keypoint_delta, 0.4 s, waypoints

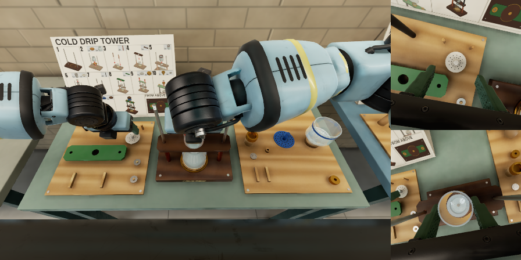R -4 373 264, 0 90 44, 100 0 1, 55. L -237 481 332, 1 94 34, 100 -1 0, 73. Base. Head 0 55. Camera 570, 0 82 57, 100 0 0

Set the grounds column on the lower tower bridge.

R500509500510500500490500500 L500500500 B500500500
